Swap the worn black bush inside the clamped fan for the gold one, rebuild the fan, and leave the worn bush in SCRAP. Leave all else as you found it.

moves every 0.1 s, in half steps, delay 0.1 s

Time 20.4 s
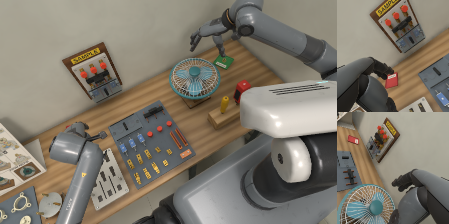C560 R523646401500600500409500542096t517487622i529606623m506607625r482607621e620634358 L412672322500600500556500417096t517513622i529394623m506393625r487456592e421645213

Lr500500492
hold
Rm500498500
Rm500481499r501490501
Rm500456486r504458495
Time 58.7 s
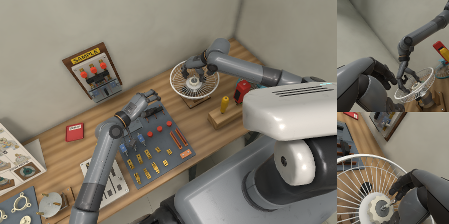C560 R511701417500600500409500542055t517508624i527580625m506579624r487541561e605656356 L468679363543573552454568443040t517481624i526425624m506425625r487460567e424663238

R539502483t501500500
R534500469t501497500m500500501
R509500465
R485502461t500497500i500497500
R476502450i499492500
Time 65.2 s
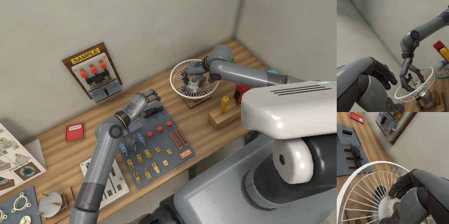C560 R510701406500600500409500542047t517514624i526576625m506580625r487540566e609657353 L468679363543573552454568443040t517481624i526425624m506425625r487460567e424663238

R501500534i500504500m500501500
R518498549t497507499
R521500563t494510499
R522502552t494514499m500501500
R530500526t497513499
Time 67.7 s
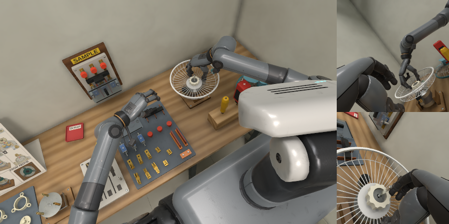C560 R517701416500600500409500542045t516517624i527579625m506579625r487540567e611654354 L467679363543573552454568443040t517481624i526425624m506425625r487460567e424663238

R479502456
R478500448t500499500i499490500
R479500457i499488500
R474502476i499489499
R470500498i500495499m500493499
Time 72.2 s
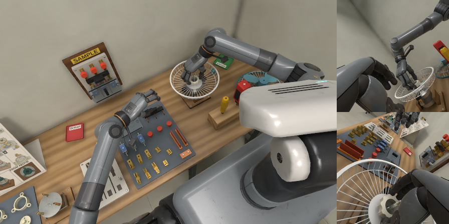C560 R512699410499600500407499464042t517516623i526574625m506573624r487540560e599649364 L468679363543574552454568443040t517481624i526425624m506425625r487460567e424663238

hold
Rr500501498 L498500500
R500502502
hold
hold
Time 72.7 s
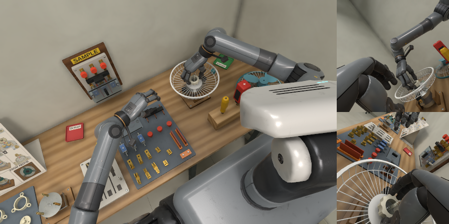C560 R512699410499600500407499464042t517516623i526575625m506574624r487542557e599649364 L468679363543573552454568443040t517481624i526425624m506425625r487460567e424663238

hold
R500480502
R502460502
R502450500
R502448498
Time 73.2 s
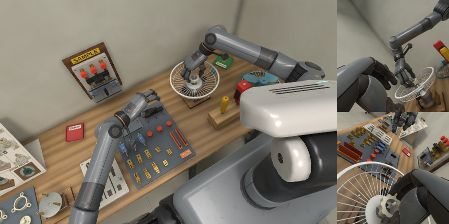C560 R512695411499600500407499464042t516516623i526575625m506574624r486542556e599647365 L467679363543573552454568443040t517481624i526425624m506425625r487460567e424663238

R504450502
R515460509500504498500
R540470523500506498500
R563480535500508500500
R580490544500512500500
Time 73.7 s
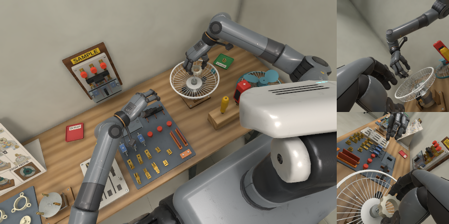C560 R516683413500600500406500466042t516516623i526575625m506574624r486542556e602642366 L467679363543573552454568443040t517481624i526425624m506425625r487460567e424663238

R586496546500514500500
R584502546500514500500
R577508542500512500500 L502498502
R565518535500512500500 L511490509
R554528530498512500500 L522482520
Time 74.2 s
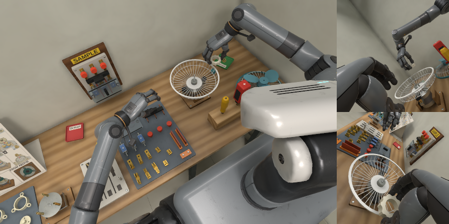C560 R538682425500600500403500478042t516516623i526575625m506574624r486542556e612639362 L468679363543573552454568443040t517481624i526425624m506425625r487460567e424663238

R548540526500510500500 L543492541
R542552523500510498500 L561506558
R534562521500512498500 L569520565
R529570516500512500500 L571528567502498500500
R523578512502512500500 L563536559
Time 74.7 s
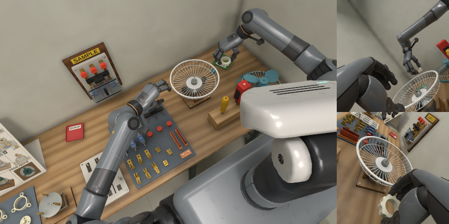C560 R551694432500600499401500489042t516516623i526575625m506574624r486542556e613642360 L480679375543574552454568443040t517481624i526425624m506425625r487460567e426665252

R517586509502514500500 L552542548
R510590505500512500500 L532546530
R506592504500510500500e480528496 L515546517
R502576500502508500500 L507544510
R500556500502506498500 L507542508
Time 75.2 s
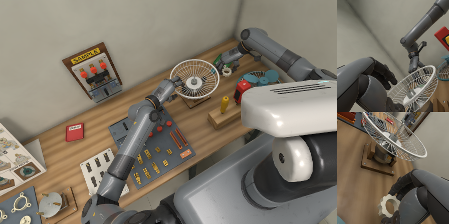C560 R556719435499600499400499500042t516516623i526575625m506574624r486542556e609650358 L492690387543573553454568443040t517481624i526425624m506425625r487460567e434671264

R500542498 L507540508
R500528500 L507534508
R500514500 L502522504
hold
R500504500500500500500
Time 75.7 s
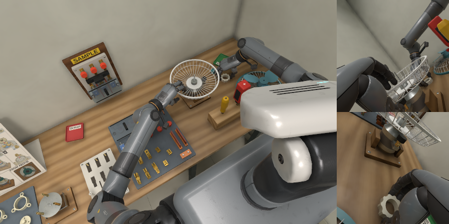C560 R556729435500600500400500503042t516516623i526574625m506574624r486542556e605654358 L494700389543573553454568443040t517481624i526425624m506425625r487460567e437672266

L500500502
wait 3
Rt502514498i500494499m500494498r500501500
R500502500t501512499i500495499m500495499
Rt501511499
Rt501510499i500496499m500496499
Rt501509499
hold
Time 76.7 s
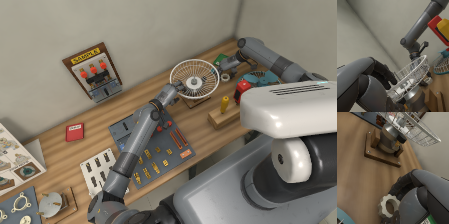C560 R556729435500600500400500503043t517515623i526575624m506574624r486543556e605654358 L494700389543573553454568443040t517481624i526425624m506425625r487460567e437672266

Rt501506500i500497500m500497500 Lt500497500i500502500m500503500
Rt500502500i500499500m500499500 L500502500t500494500i500504500m500505500
Rt500499500i500501500m500501500 Li500504500m500505500
Rt500499500i500501500 Lt500495500i500504500m500505500
Rt500498500i500502500m500502500 L500498500t500496500i500504500m500505500
Rt500498500i500503500m500503500 Lt500496500i500504500m500505500
Rt500494500i501506500m500508500r500499502 Lt500496500i500504500m500505500
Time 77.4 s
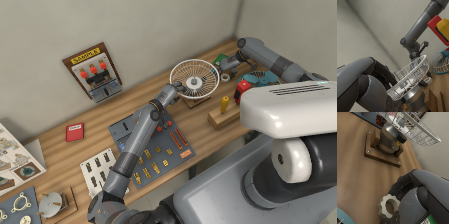C560 R556729435500600500400500503046t517514624i526577624m506575624r486543556e605654358 L494700389543573553454568443026t517475624i526431624m506432625r487460567e437672266

Rt500491500i501510500m500512500r500499505 Lt500496500i500504500m500505500
Rt500490500i501510500m500512500r500499505 Lt500495500i500504500m500505500
Ri501508500m500510500r500499505 Lt500495500i500504500m500505500
Rt500501500i500502500m500507500r500499505 Lt500495500i500504500m500505500
Ri500498500r500499504 Lt500495500i500504500m500505500
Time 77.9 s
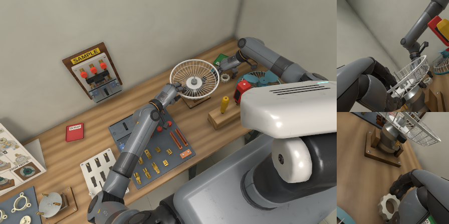C560 R556729435500600500400500503068t517504624i527588625m506588624r487542562e605654358 L494700389543573553454568443013t517468624i525437624m506440625r487460567e437672266

Rr500499503 Lt500495500i500504500m500505500
Rt501512500i500494500m500494500 L500492500t500495500i500505500m500506500
Rt502526498i499488500m500486499r500500498 L500482500t500495500i500505500
Rt502536494i499483499m500480498r500500497 L500478500t500499500i500505500m500501500
Rt500493500i500504500m500501501r500500501 L500478500i500505500
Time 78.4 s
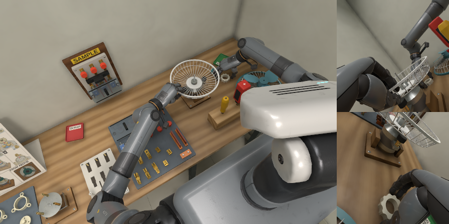C560 R556729435500600500400500503053t517514624i527582625m506585624r487540566e605654358 L494698389543573553454568443001t517462624i524443625m506446626r487460567e436672266

Rt500483500i501507500m500507501 L500470500t501487495i500505498m500508496r500500499
R500500500t500481500i501508500m500507501 L500460500t505465483i499515493m500518490r500500497
Rt499485499i500503500 L498452500t509450466i498525486m500527482
R500500498t500497500m500503501 L498444498t510449461i498528483m500529479r500500497
Rt500503500i500499500m500503500 L498444498t510451462r500500497
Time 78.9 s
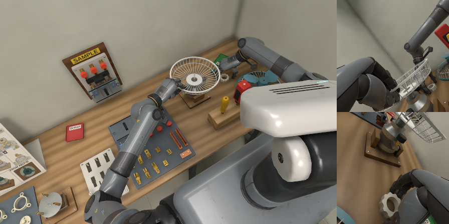C560 R556729435500600500400500503067t517503623i527587625m506586624r487540566e606654358 L494689389543573553454568443000t517458623i524446624m506448625r487460565e435671266

R500496500t500506500 L496450494t511452463i498528483r500500497
R500478500t500504500 L479456482r500500497
R500458500m500499500 L457464463r500500497
R500448498m500498500 L436476445
R498444496500502500500 L423486434r500499497
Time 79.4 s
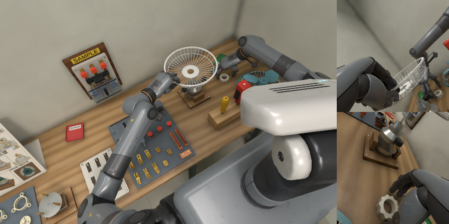C560 R556724435500600500400500503064t517507623i527586625m506588625r487540566e608652358 L489676385542573553454568443000t516457622i524446624m506448625r487460560e430668262

R489444493500510500500 L416492430
R477448488500518500500 L416494430
R462454481500526500500 L417494432r500499499
R450456474500534500500e535478485 L416494430
R446462470500536500500 L416494430
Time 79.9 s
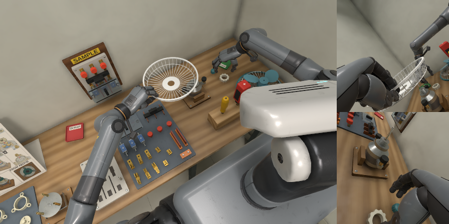C560 R551710432500600500401500516063t517507623i527586625m506587625r487540566e616648355 L466673366542573553454568443000t516457622i524446624m506448625r487458557e422660240

R443466468500534500500 L414496430
R443468468500534502500 L415496432
R444470470500536502500 L415498432e514492447
R442472470500534502500 L417502434e513490455
R441478468500530502500 L423508438e513496463
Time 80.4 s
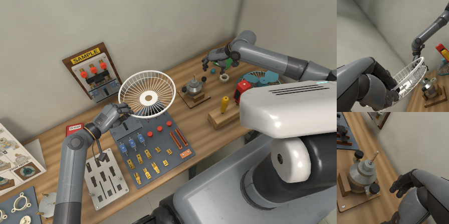C560 R535700424500600500412500547063t517507623i527586625m506587625r487540566e621645352 L443672347542573553454568443000t516457622i524446624m506448625r487458557e424658223

R454494473500522500500 L440518452e512502477
R469508484500514500500 L460526469
R483510493498508500500 L481518485
hold
hold
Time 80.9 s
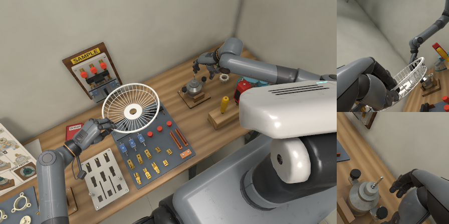C560 R524699418500600500422500563063t517507623i527586625m506587625r487540566e617650352 L429676335543573553454568443000t516457622i524446624m506448625r487458557e427658216

hold
hold
hold
L500500500
R502500500 Lt512453464m500529478r500499500
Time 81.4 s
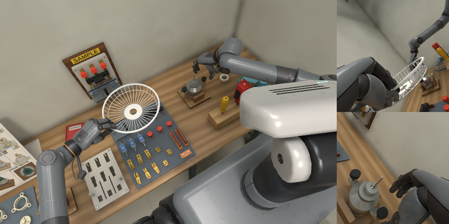C560 R524699418500600500422500563063t517507623i527586625m506587625r487540566e617650352 L430676336543573553454568443000t516457622i524446624m506448625r487458557e427658217

hold
hold
hold
R500516498t500507500i499494500m500494500
R500534498t500512500i499489500m500489500 L500500500
R502538500t500512500i499488500m500488500
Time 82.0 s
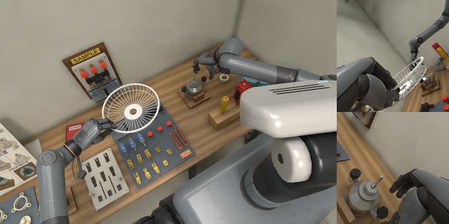C560 R524700418500600500422500563060t517508623i527585625m506585625r487540566e617651352 L430676336543573553454568443000t517457622i524446624m506448625r486457557e427658217

R500532500t500511500i499488500m500488500 Li498529482
R500520500t500508500i500495500m500495500
Rt500502500i500495500m500495500
Rt500502500
R500500498t500502499m500497499
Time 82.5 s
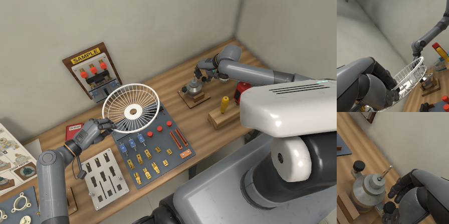C560 R524707418500600500422500563031t517523623i526571625m506571625r487540566e616654351 L430676336543573553454568443000t517457622i524446624m506448625r486457557e427658217

Rt501515497i499492498m500492498r500500498
Rt500501500i500499500m500499500r500500501
Rt501508499i500496499m500497499r500500499
R498500502t501515496i500494498m500495498r500500497
R500504502t503526491i499488496m500489495r500500497
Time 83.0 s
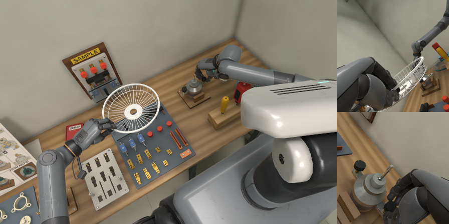C560 R525707418500600500422500563022t517527623i525565624m506566624r487540566e616654351 L430676336543573553454568443000t517457622i524446624m506448625r486457557e427658217

Rt503526490r500500497
R498502502t503527490i499487496m500490496r500500497
hold
R498502502500498500500r500500497
R498502502500486500500m500490497r500500497
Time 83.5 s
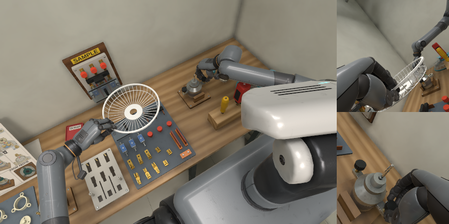C560 R525707418500600500422500563015t517530622i525562623m506561622r487540561e616654351 L430676335543573553454568443000t517457622i524446624m506448625r486457557e427658217

R498502502500470500500
R498502502500464500500
R498504502500464500500i499488496r500501499
R498504502500464500500 Lt511453465
R498504502500462500500
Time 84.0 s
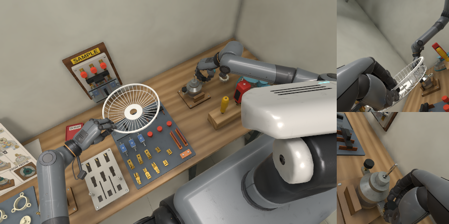C560 R525707418500600500409500542015t517530623i525562623m506561623r487541558e616649354 L430676335543573553454568443000t517457622i524446624m506448625r486457557e427658217

R498504502500462500500m500491496r500501499
R498504500500466500500
R498504500500478500500
hold
hold
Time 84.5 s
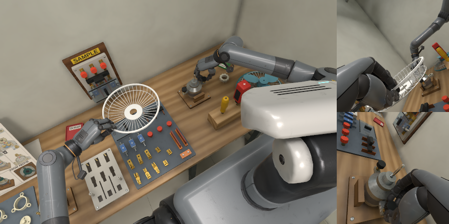C560 R525707418500600501401500513015t517530623i525562623m506561623r487542557e613647357 L430676335543573553454568443000t517457622i524446624m506448625r486457557e427658217

R506502500498510500500t502521493i499491497m500493497
R514502495498522500500t501507498i500497499m500497499
R515504481500526500500t500499500i500500499m500499500
R508504467500528500500t501497500i500500499m500499499
R490504471498528500500i500499500m500498499 L504496498
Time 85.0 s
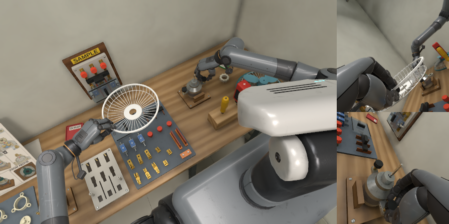C560 R525707417500600501403499525017t516531622i525564624m506565624r487542557e617646355 L429677336543573553454568443000t517457622i524446624m506448625r486457557e427658216

R475504488498526498500 L504496498
R469504510498526498500m500493498
R472506530500526500500i501507502m500494498
R491504539500526500500i501508502m500497499 L494502500
R513502541502524498500m500500499 L496502498
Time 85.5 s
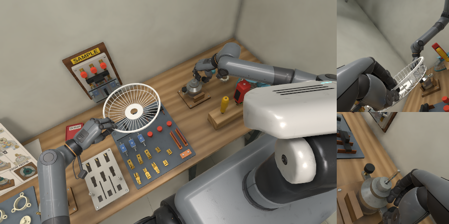C560 R521707417499600500413500550022t519523623i525561623m506563623r487542557e614651354 L430676336543573553454568443000t517457622i524446624m506448625r486457557e427658217

R533502536502520500500t495510499i500501500m500501500
R542504523502514500500t493514498i500498499
R538504497500508500500t496514498 L502500506
R528500474t500503500i500499500m500502501r500499503 Lt512454466i498530482
R511496461t501498501i500502501m500503501r500498506 L500498496
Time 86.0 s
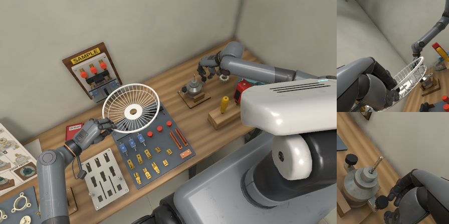C560 R528708422500600500422500563017t516530622i525564623m506562623r487542557e617651351 L430676336543573553454568443000t517457622i524446624m506448625r486457557e427658216

R493498454t501496501m500503501r500499505
R472502454i499492499r500500504
R465502465i499484498r500500502
R456502475i498483497
R459502491i499487497m500493499
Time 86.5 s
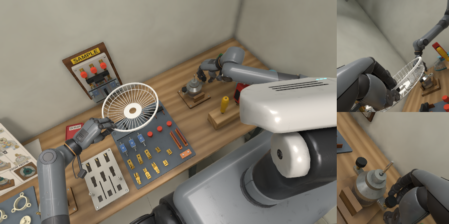C560 R526707415500600501423499564028t516527623i526571626m506572625r487541563e619653349 L430676336543573553454568443000t518457623i524446624m506449625r486457557e427658217

R473500516i500499499m500493498
R484504533i500505501m500498499
R503502540i501509502
R521502541m500501501
R537502533t494508499
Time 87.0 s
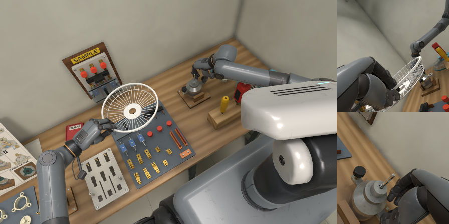C560 R520707418500600499422500563027t522521624i525563623m506565623r487540564e613654353 L430676335543573553454568443000t518457623i524446624m506449625r486457557e427658216

R546502523t493512498
R540504501t494514498 L503500508
R528502476t499504500i500501501r500500501
R507496459t500499501m500501500r500500502e525490484
R491498455t502497501 L498498494t509454466i498530481
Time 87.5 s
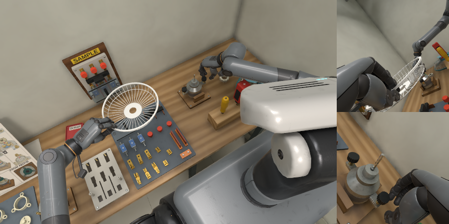C560 R530708421500600500422500563020t515530623i525568624m506566624r487540564e619651350 L430676336543573553454568443000t518457623i524446624m506449625r486457557e427658217

R472502454i499492498
R467502466i499485498
R458502477i499484497
R462502497i499492499m500491498
R471500518i500500501m500492498
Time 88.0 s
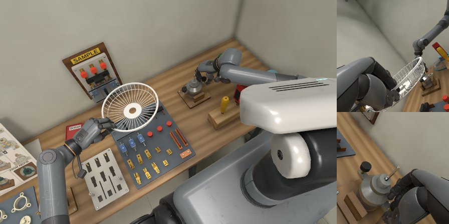C560 R523707414500600500423500563022t517527624i525562623m506569625r487541565e616654351 L430676336543573553454568443000t517457623i524446624m506449625r486457557e427658217

R482502533i500506502m500498500
R503504540i501507501
R523502538i500505500m500502500
R538502531t493508498i500502500
R548504524t492511498m500501500
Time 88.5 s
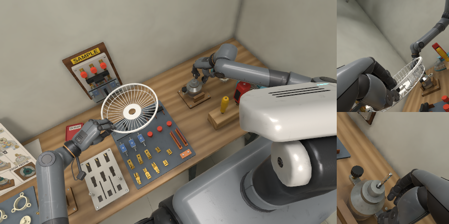C560 R521707419500600499422501563031t525518625i525566624m506566625r487541565e613653353 L429676335543573553454568443000t517457623i524446624m506449625r486457557e427658216

R540504503t492513497 L505500508
R528500476t498504499r500500501
R509496459t500499500
R491496455 L498498494
R473500456t502498501i499491499
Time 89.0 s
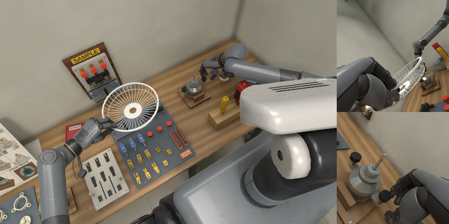C560 R531707419500600500423500564025t515529623i526575626m506567624r487540566e620650350 L430676336543573553454568443000t517457623i524446624m506449625r486457557e427658217

R465502467i499484498
R458502477i499484497
R462500495m500492498 L500498494
R471500518i500500501m500493498
R482502533i500505502m500498499
